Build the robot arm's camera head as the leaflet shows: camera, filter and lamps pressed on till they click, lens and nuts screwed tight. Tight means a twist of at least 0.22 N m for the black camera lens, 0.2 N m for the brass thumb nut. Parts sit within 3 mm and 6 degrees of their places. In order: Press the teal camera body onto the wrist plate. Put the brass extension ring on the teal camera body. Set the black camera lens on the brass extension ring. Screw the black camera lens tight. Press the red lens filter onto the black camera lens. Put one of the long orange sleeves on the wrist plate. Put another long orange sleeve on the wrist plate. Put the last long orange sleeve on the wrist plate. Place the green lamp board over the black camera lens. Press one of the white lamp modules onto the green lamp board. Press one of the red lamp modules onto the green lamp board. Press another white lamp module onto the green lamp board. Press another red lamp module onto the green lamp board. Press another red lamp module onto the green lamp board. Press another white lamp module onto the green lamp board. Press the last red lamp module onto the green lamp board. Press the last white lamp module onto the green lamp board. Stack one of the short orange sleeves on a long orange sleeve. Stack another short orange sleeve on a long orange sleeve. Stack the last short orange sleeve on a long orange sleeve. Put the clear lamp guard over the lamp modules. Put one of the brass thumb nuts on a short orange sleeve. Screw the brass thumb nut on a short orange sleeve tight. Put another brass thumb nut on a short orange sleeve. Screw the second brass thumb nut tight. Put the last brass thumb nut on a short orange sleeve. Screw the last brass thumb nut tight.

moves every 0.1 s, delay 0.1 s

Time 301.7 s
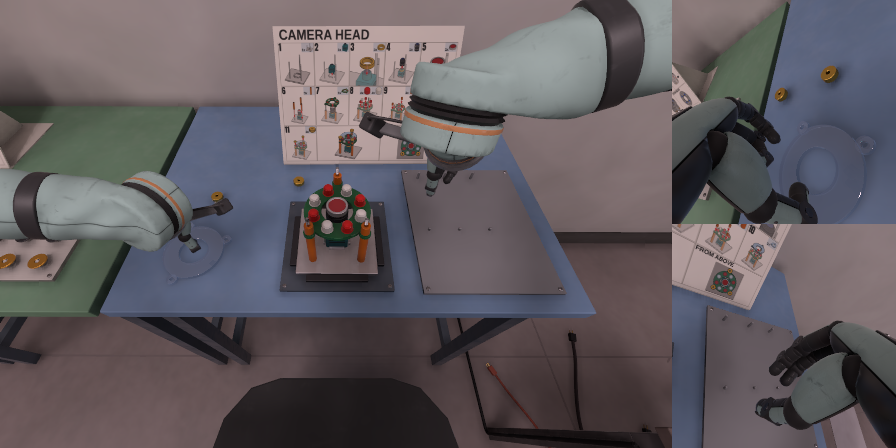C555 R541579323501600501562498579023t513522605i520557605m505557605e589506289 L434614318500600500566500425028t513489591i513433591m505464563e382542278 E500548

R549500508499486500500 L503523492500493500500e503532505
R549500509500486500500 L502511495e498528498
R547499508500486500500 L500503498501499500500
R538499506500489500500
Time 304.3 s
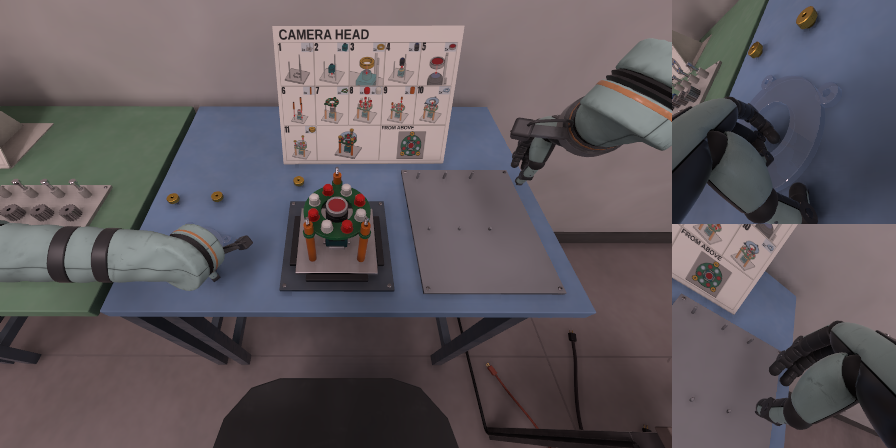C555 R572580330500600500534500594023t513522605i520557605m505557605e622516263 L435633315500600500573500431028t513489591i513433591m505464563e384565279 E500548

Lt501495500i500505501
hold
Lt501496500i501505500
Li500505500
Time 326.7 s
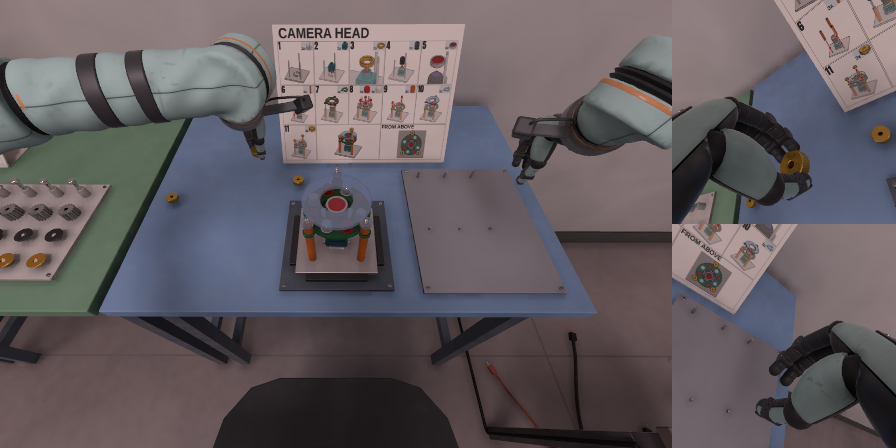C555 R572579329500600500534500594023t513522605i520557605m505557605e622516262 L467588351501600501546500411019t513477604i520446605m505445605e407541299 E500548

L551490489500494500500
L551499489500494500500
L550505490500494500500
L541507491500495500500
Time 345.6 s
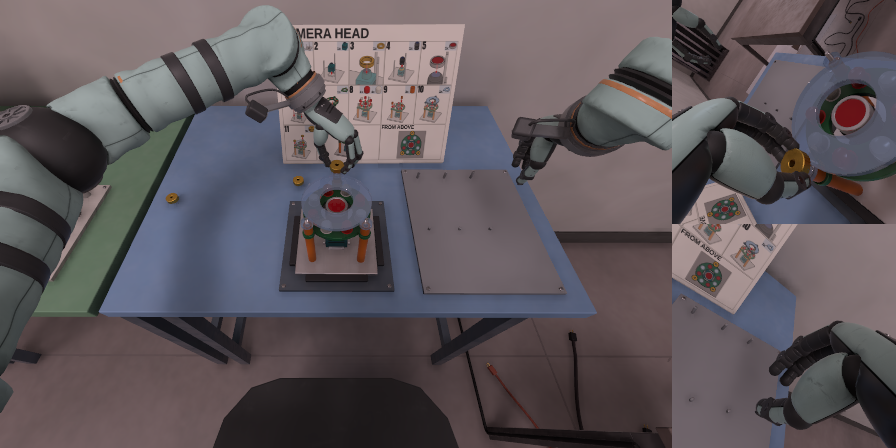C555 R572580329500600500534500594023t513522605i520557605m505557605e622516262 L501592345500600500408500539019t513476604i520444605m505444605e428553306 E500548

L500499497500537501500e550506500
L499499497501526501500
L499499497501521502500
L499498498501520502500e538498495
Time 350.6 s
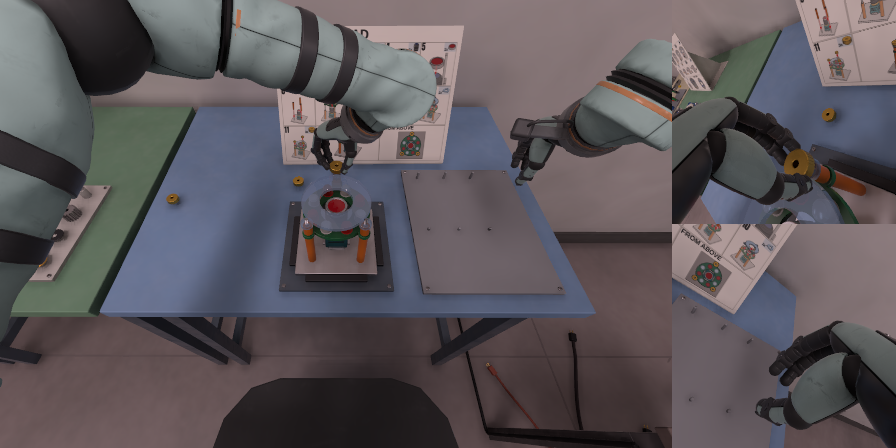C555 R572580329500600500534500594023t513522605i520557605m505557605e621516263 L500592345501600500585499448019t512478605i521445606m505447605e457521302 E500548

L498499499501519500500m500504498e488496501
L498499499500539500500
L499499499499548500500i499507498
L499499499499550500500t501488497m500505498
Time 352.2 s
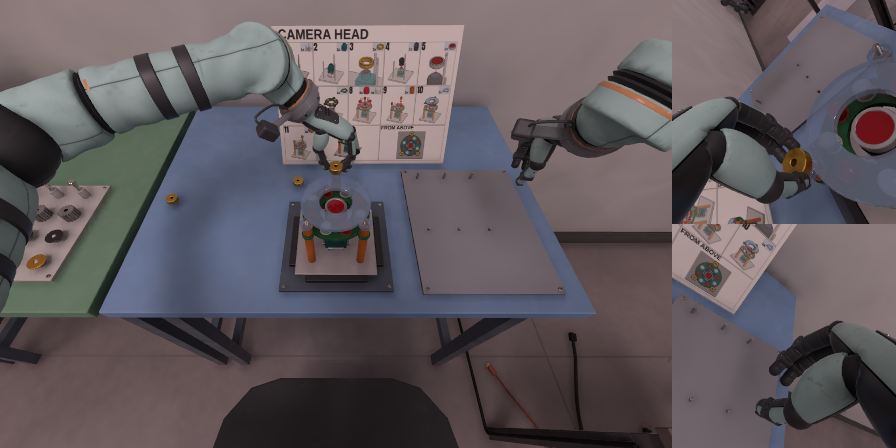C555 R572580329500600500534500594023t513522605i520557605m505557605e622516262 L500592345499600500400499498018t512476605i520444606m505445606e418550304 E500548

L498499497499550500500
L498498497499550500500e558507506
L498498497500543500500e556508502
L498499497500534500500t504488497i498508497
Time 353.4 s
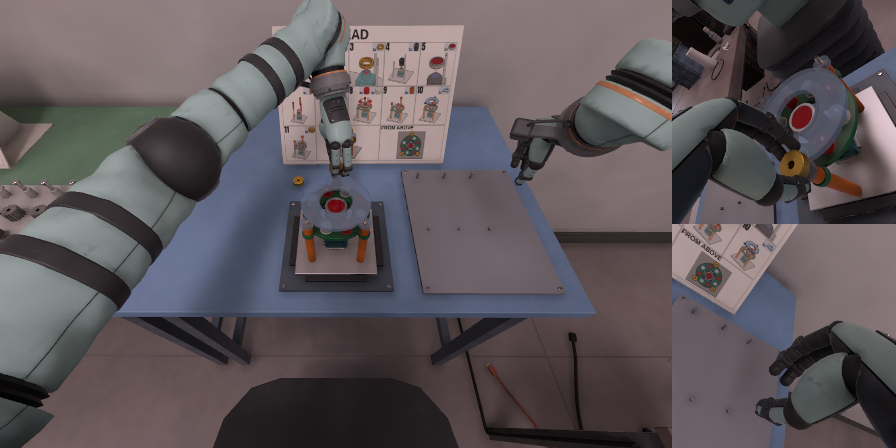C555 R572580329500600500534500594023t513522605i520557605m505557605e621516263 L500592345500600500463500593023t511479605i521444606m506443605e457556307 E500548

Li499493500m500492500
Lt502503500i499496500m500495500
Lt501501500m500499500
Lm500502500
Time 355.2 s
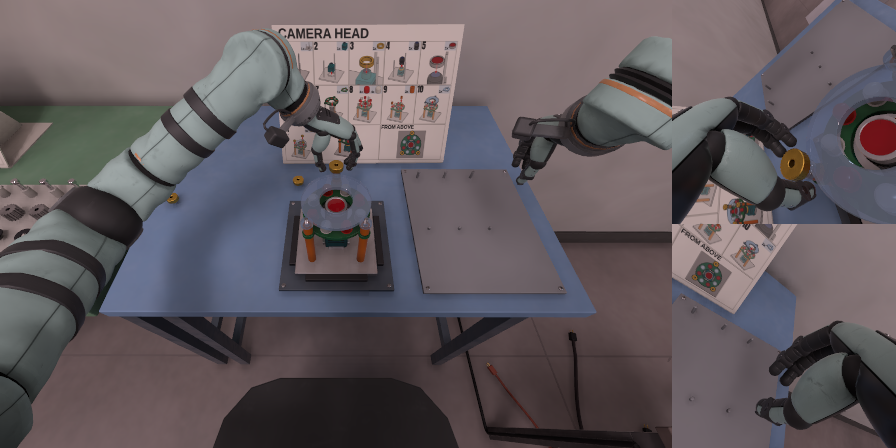C555 R572580329500600500534500594023t513522605i520557605m505557605e622516262 L500592345498600500406499465034t512484605i520437606m506438605e424577301 E500548

L499498498500451500500e498495501
L500499499501451499500
L500499499501450499500
L500498499500450500500
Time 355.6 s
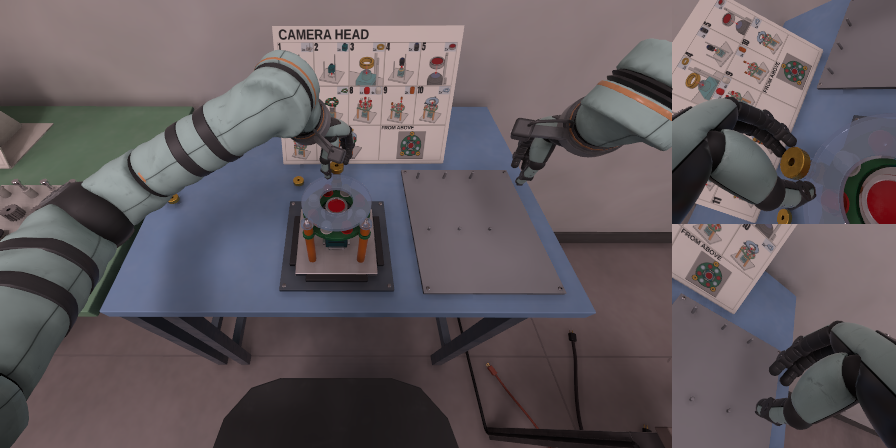C555 R572580329500600500534500594023t513522605i520557605m505557605e622516263 L500593345500600500456500410034t512484605i520437606m506438605e423575301 E500548

L500498498500451501500
L500498498500451501500
L501498498500451501500e533447512
L501498499500452501500e536425508
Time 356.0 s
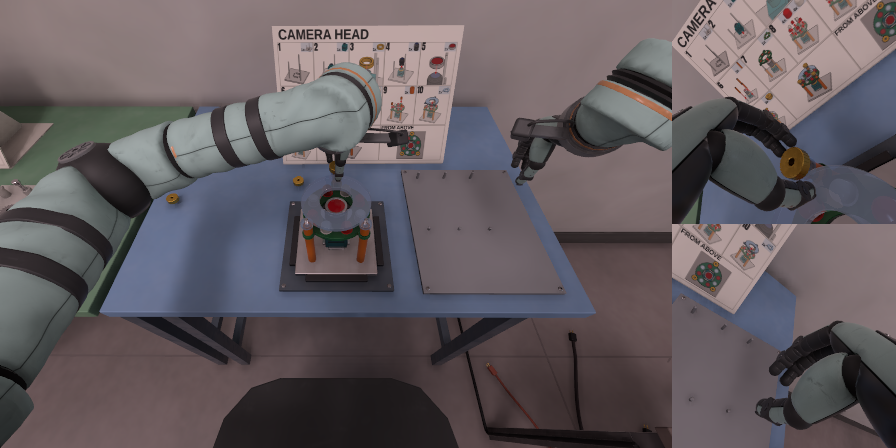C555 R572580329500600500534500594023t513522605i520557605m505557605e622516263 L501593344500600500529499404034t512484605i520437606m506438605e433564306 E500548

L499497499500456501500e541421499
L498497497499460500500e551418486
Re499500502 L497495499500468500500e549433478
L497493502501483500500t500495500i500506500m500504500e529469486
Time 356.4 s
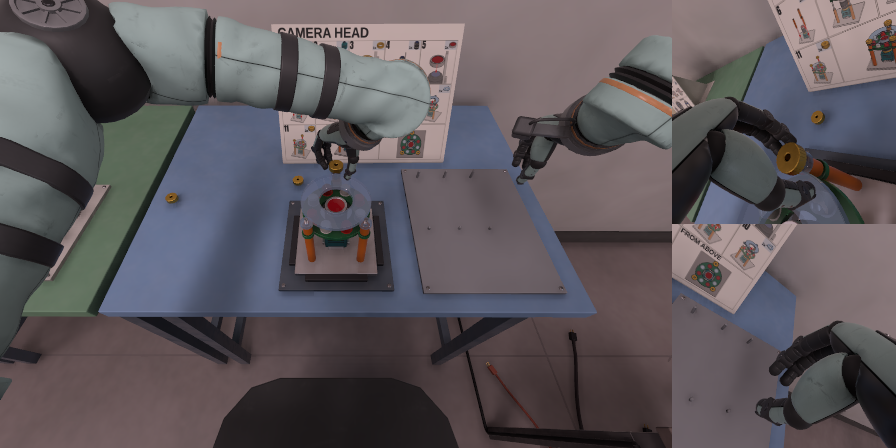C555 R572580329500600500534500594023t513522605i520557605m505557605e621516262 L501593344500600499581500441034t512484605i520437606m506438605e451530305 E500548

L498495501500495500500i500507500m500505500e510494496
Lt500495500i500507500m500505500e502500499
L498500499t500495500i500507499m500505500
Lt500495500i500507499m500505500
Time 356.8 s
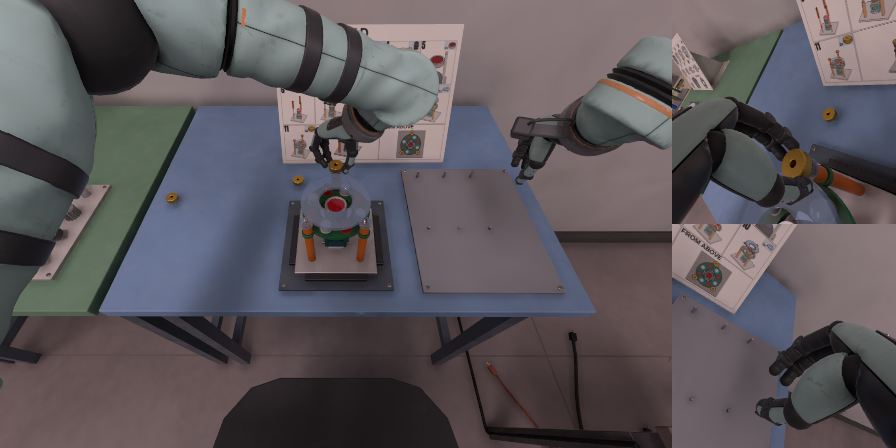C555 R572579329500600500534500594023t513522605i520557605m505557605e621516263 L500592345500600500586500449024t512480605i520444606m506442605e458521302 E500548

Lt501500500i500502500m500505500
Lt501501500m500503500
Lt501495499i499504499m500502499
Lt501490498i499506498m500504498
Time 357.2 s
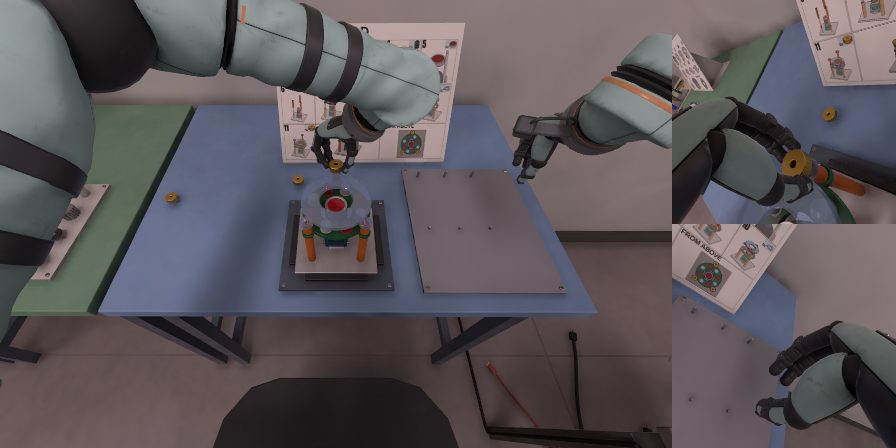C555 R572579329500600500534500594023t513522605i520557605m505557605e622516262 L500592344499600500586500449021t513479605i521445606m506445606e458520301 E500548

Lt501487497i498508498m499505498
L499498498500508500500t501490497i499507498e496497500
L499498498500527499500t501492498i499506498m500504498e479494502
L499499498500543499500t501492498i499507498
L498499498500549500500t500491498m500505498
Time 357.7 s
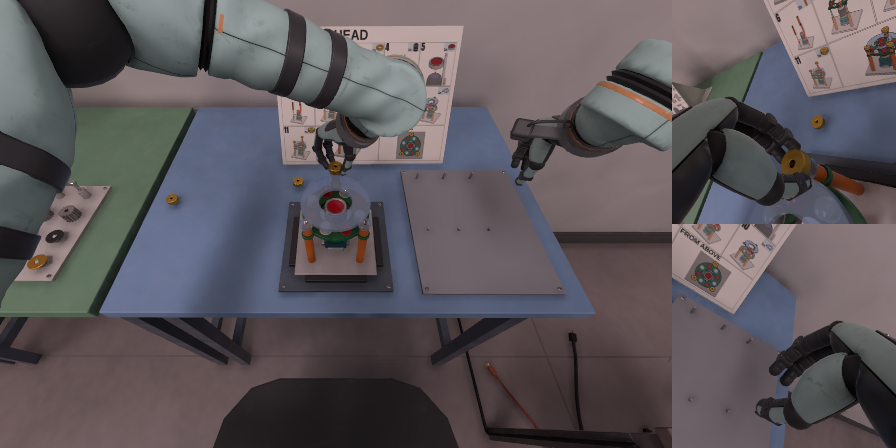C555 R572580329500600500534500594023t513522605i520557605m505557605e621516263 L500593345500600499568500427019t513477604i521445606m505445605e454520302 E500548

Re499500501 L499499499500550500500t500490498i498508498e446525509
L499499499500550499500
L499498498500550499500
L499499498500550499500
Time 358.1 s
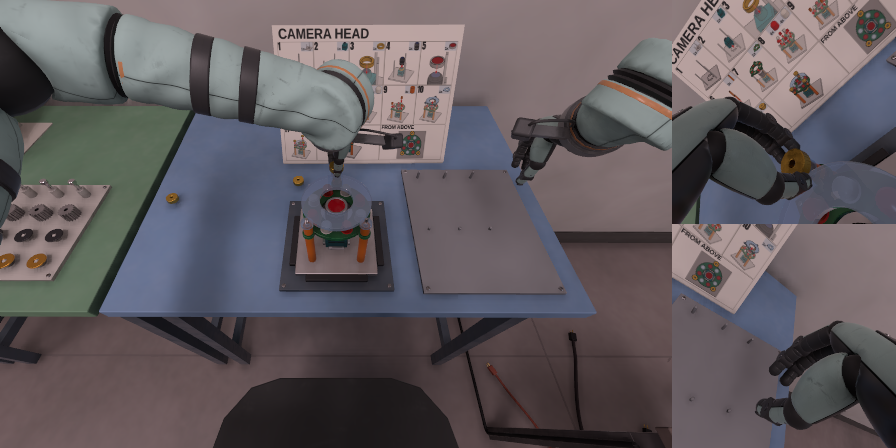C555 R572580329500600500534500594023t513522605i520557605m505557605e622516262 L501592344499600500499500400019t513477605i520445606m505445605e432528305 E500548

L499499498500550499500
L499499498500550499500
L499499498500550499500
L499499499499550499500
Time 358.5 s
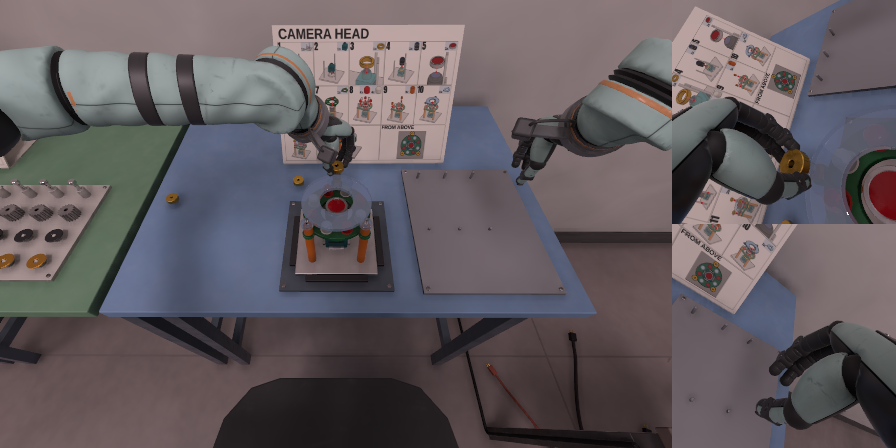C555 R572580329500600500534500594023t513522605i520557605m505557605e622516262 L501592344499600500431499428019t513476605i520445606m505445605e416538303 E500548

L499499499499550500500
L499499499500550499500
L499499498500550499500
L499499498500550500500
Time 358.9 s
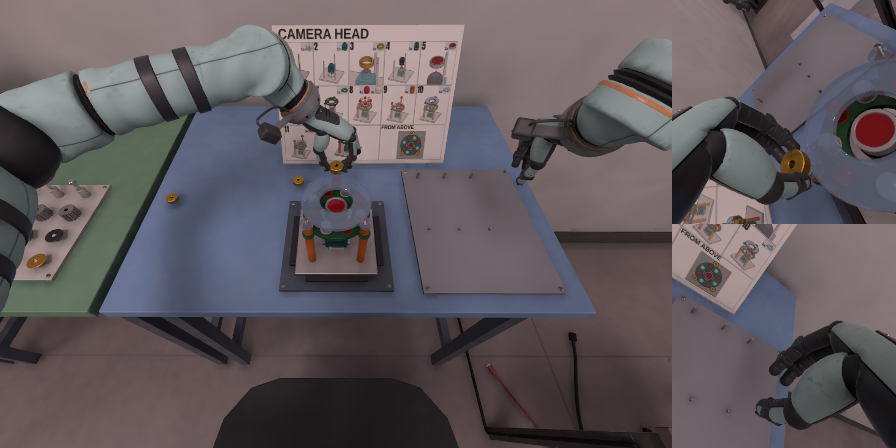C555 R572580329500600500534500594023t513522605i520557605m505557605e622516262 L500592345500600500400500496019t513477605i520445606m505445605e416549304 E500548

L499499498500550500500
L499498498500550500500t500490497
L499498498500545500500e555506505
L499499498500533500500
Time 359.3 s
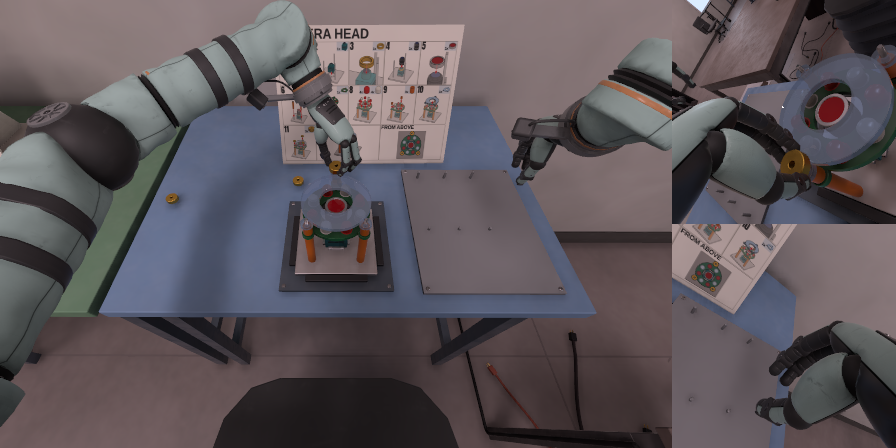C555 R572580329500600500534500594023t513522605i520557605m505557605e621516262 L500592344501600500424501565019t512477605i520446606m505445605e433553307 E500548

L499499498501523501500e535500499
L499498498501519501500
L499498498501519501500e533499497
L500498499501517502500t500491498i500505499m500503499e537506493
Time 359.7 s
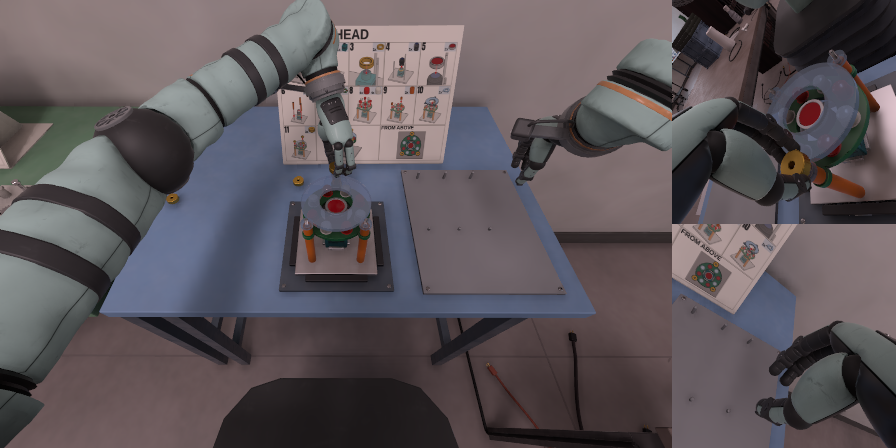C555 R572580329500600500534500594023t513522605i520557605m505557605e621516262 L500592345502600499453501588019t512478605i520446606m505446605e449554308 E500548

L500500499501510502500t500497500i500502500m500501500
Lt500501500i499500500m500499500
Lt499501500i499499500m500498500
Lt499502500i499498500m500497500
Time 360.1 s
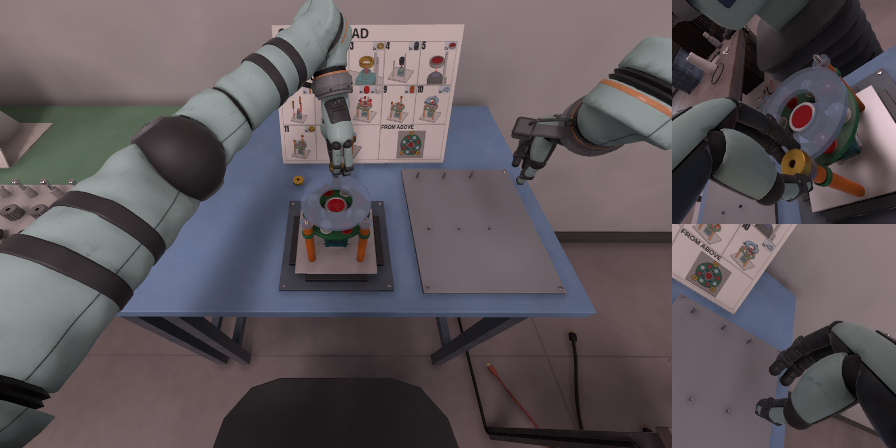C555 R572580329500600500534500594023t513522605i520557605m505557605e621516263 L501592345501600500465501594021t513479605i520445606m505445605e458556307 E500548

Lt499502500i500498500m500497500
Lt500505500i500493499m500494500
Li500492499
Li500494499m500496500
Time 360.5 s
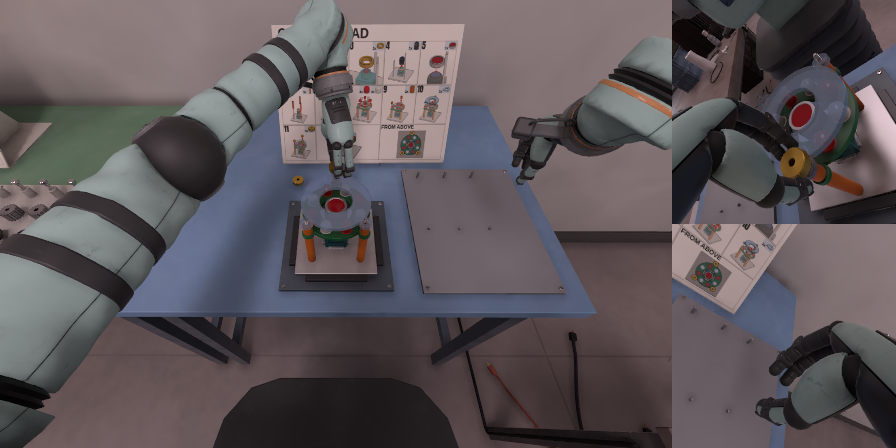C555 R572580329500600500534500594023t513522605i520557605m505557605e621516262 L501593345500600500465500594029t512482605i520440606m505441605e458556306 E500548

Li500498500
Li500501500
hold
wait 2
L497497497500479500500
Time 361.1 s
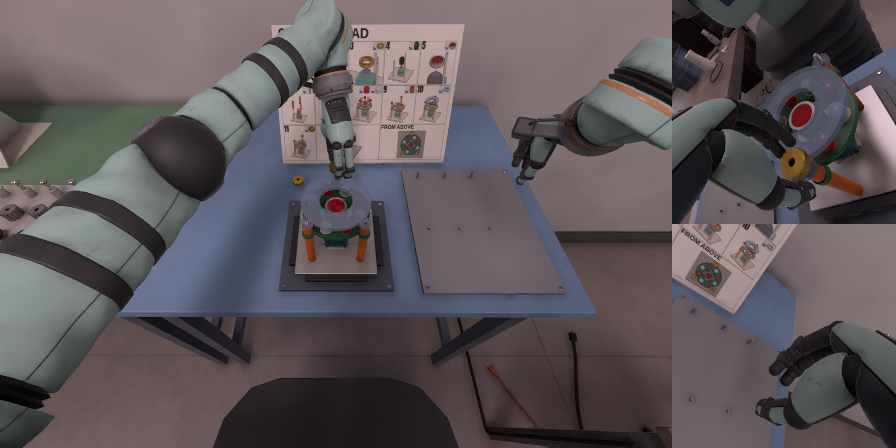C555 R572580329500600500534500594023t513522605i520557605m505557605e621516262 L501593345500600500464500593034t512484605i520437605m505438605e458556306 E500548

L497497497500458500500e452532502
L496498498500451499500
L497499499500450499500
L499498499500449499500
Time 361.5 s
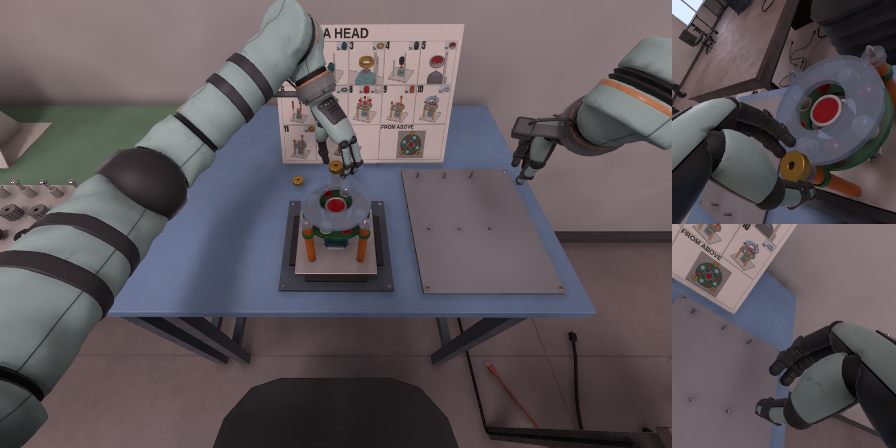C555 R572580329500600500534500594023t513522605i520557605m505557605e622516262 L500592344499600500418499558034t512484605i520437605m505438605e442566306 E500548

L500498499500449499500
L499498499501450499500e471520488
L499499499501450499500
L499499499500450498500
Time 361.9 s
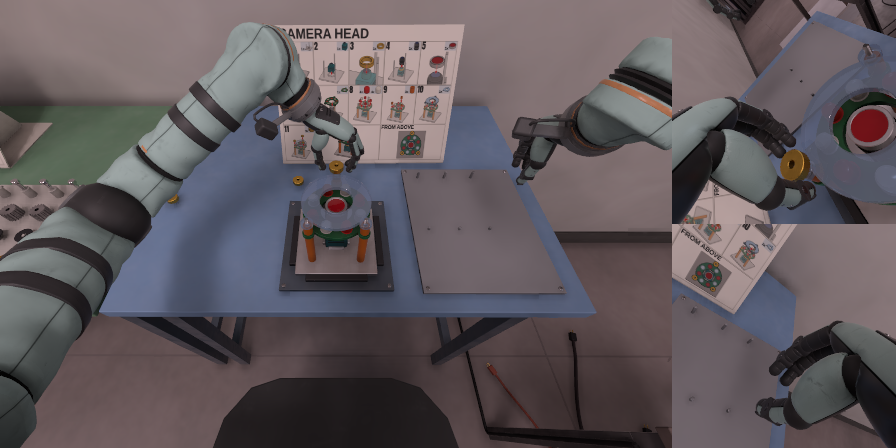C555 R572580329500600500534500594023t513522605i520557605m505557605e622516262 L500592345498600500401498485034t512484605i520437605m505438605e427576302 E500548

L499499498500451499500e489501497
L499498498500451499500
L500497499501450499500
L500498499500450500500e515486508
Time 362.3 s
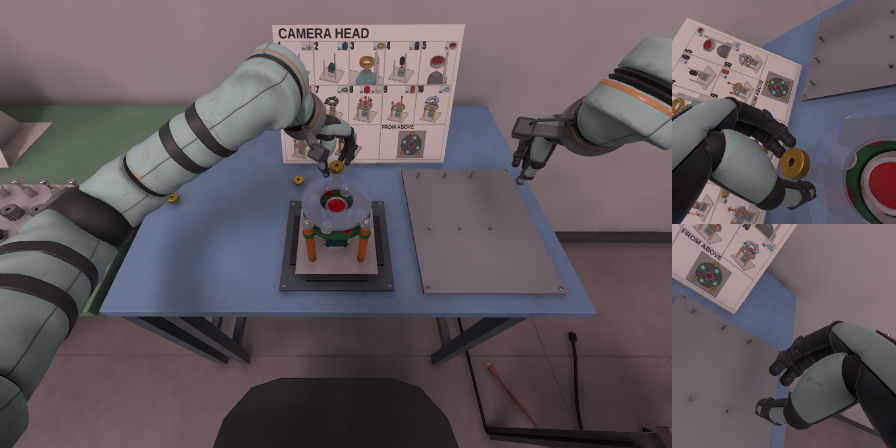C555 R572580329500600500534500594023t513522605i520557605m505557605e622516262 L500592344500600500439500421034t512484605i520437605m505438605e422576301 E500548

L500498499500450500500
L500498498500450500500
L499498498500450500500
L500498499500451501500e532446513
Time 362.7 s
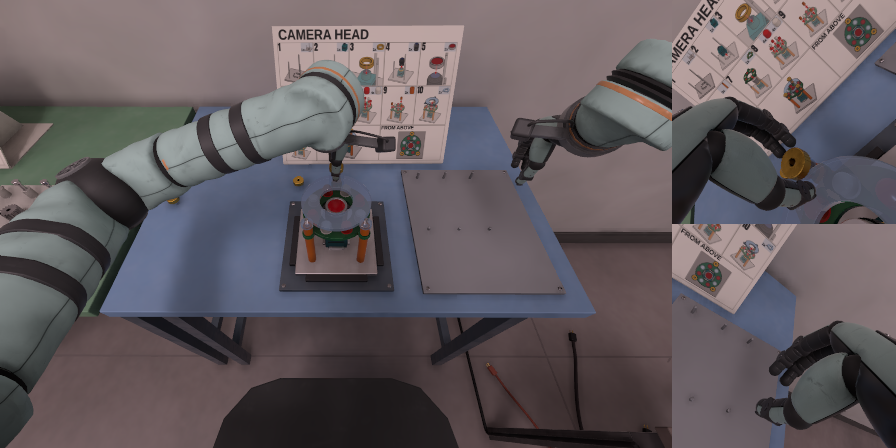C555 R572580329500600500534500594023t513522605i520557605m505557605e621516263 L500592344501600500510500401034t512484605i520437605m505438605e430569305 E500548

L500498499499452501500e536424509
L498497498499455501500e540418499
L498497497499460501500e549415485
Re499500502 L498496499500468500500e549433479
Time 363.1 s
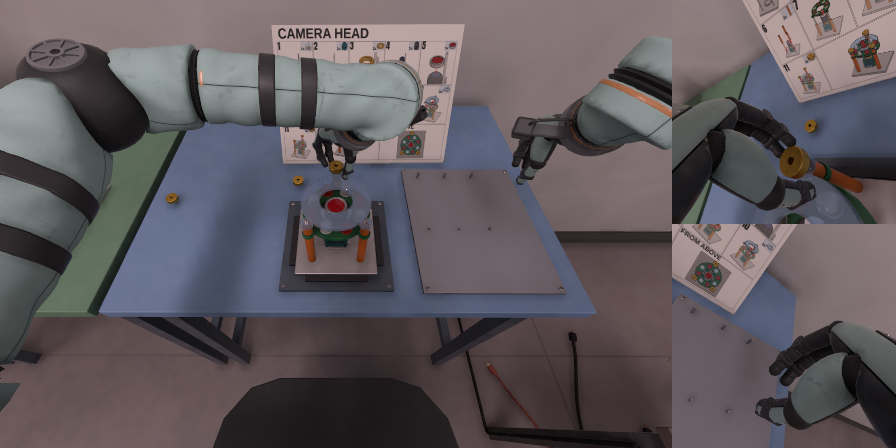C555 R572580329500600500534500594023t513522605i520557605m505557605e621516262 L501593344499600499572500430034t512484605i520437605m505438605e445539308 E500548

L497493502502483500500t500494500i500504500m501504500e528467485
L497495501501495500500i500505500m501505500
L497498500t500494500
Lt500494500i500505500m500505500
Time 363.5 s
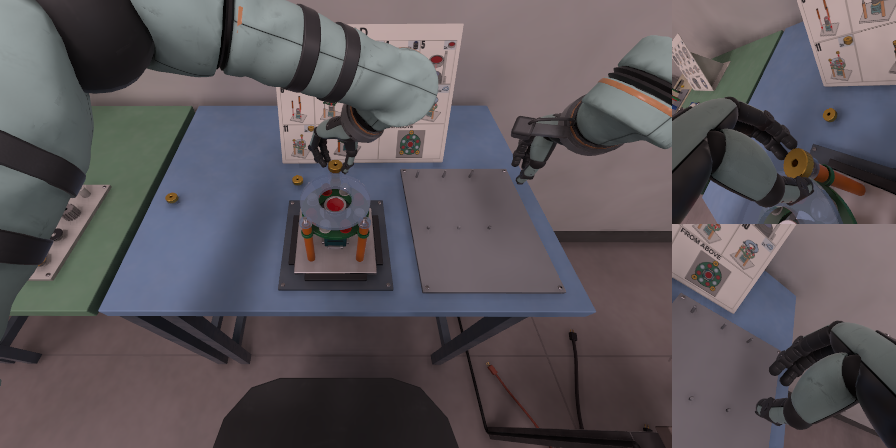C555 R572579329500600500534500594023t513522605i520557605m505557605e621516263 L500591345500600500586500449026t512480605i520441605m506441605e457521302 E500548

Lt500499500i500505500m500505500
Li500505500m500505500
Li500501500m500505500
Lt501494498i500502499m500501499
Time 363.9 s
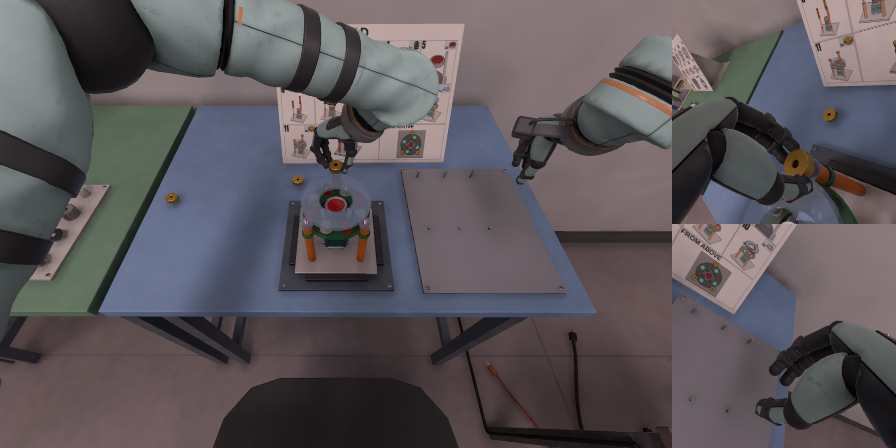C555 R572579329500600500534500594023t513522605i520557605m505557605e621516262 L500591344500600500586500448021t512479605i520445606m506446606e458521302 E500548

Lt501490498i500503499m499502499
Lt501486497i499505499m499504498
L499498499500508500500t501487497i499506499e495498500
L499499499500528500500m500505498e479496502
L498499499500544500500i499507498
L498499499500549499500
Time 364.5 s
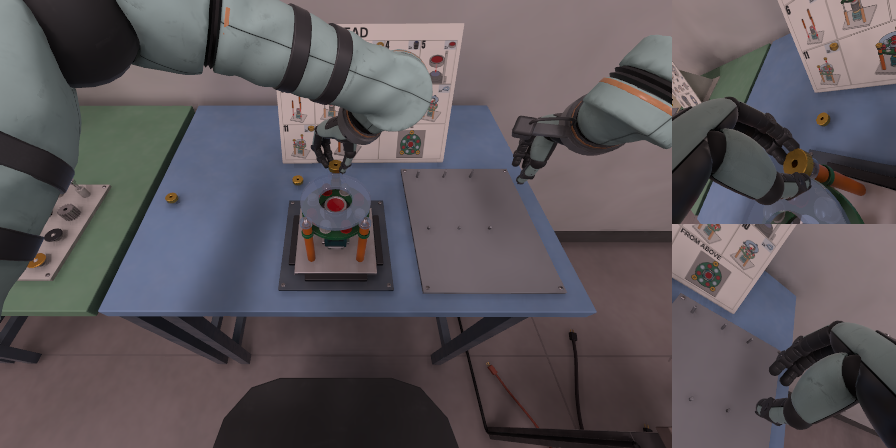C555 R572579329500600500534500594023t513522605i520557605m505557605e621516262 L500591344499600500574500433019t512477605i520444606m505446605e453519302 E500548

Re500500502 L499499499499549499500e447525508
L500499499500550500500
L500499498500550499500
L499499498500550499500
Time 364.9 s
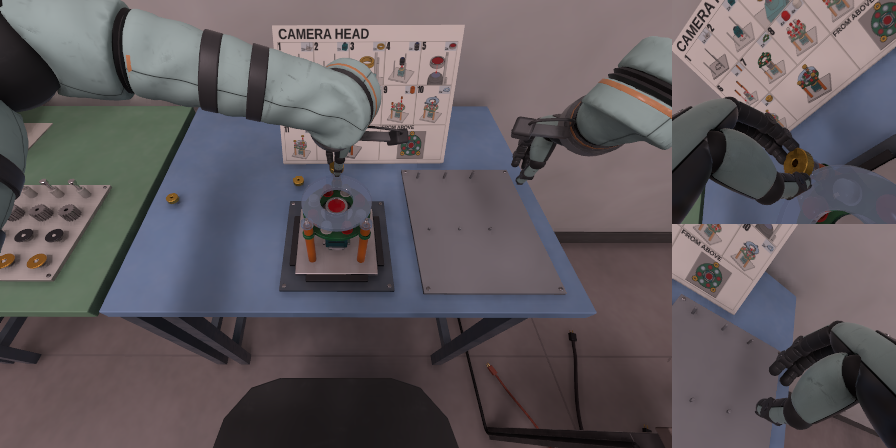C555 R572580329500600500534500594023t513522605i520557605m505557605e622516262 L500592345499600500508500400019t513477605i520444605m505446605e432528305 E500548

L499499498500550499500
L499499497500550499500
L499499497500550499500
L499499498499550499500t501491498m500507498
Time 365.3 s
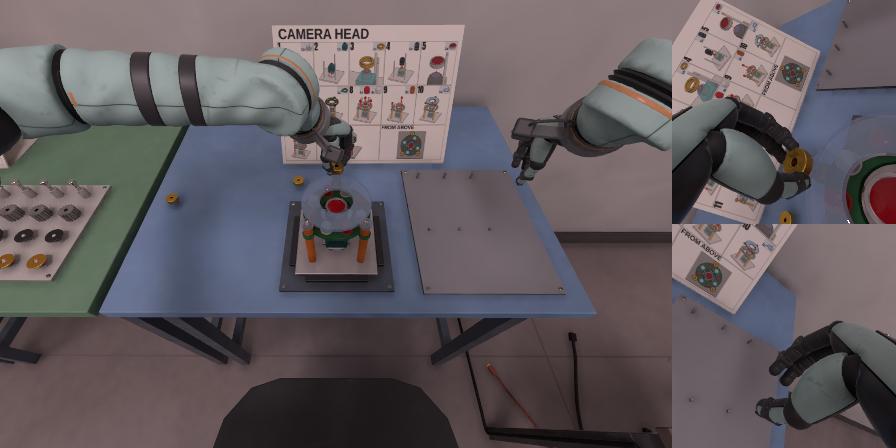C555 R572580329500600500534500594023t513522605i520557605m505557605e622516262 L500592344499600501437500422019t512476604i520443606m505445605e416539302 E500548

L500499498499550500500
L500499498499550500500
L499499497499550499500
L499499497499550499500
